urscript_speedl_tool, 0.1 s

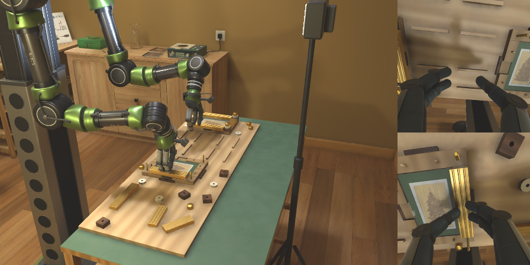R -119 693 1177, 0 100 -1, -38 0 -93, 10, tips 0 -14 145, 12 11 147, -12 14 146. L -29 633 1413, 0 100 0, -36 0 -93, 42, tips 0 30 145, 12 -30 146, -12 -29 146. Camera 1572, -1 43 90, 100 1 0

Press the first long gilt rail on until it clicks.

speedl(in_tool([0.004, -0.003, 0.044, 0.00, 0.00, 0.00]), a=5) # right
rq_move(252) # right
set_thumb([0.000, 0.022, -0.008]) # right
set_index([0.000, -0.014, 0.000]) # right
set_middle([0.000, -0.020, -0.007]) # right
speedl(in_tool([0.000, 0.000, 0.000, 0.00, 0.00, 0.00]), a=5) # left
rq_move(169) # left
set_thumb([0.000, 0.000, 0.000]) # left
set_index([0.000, 0.000, 0.000]) # left
set_middle([0.000, 0.000, 0.000]) # left
